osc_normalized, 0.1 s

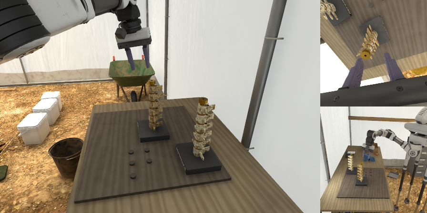R 754 -185 312, 18 -6 -98, -65 74 -17, 44. Base. Camera 293 -732 502, 64 62 -45, 70 -72 0

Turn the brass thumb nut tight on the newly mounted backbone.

done
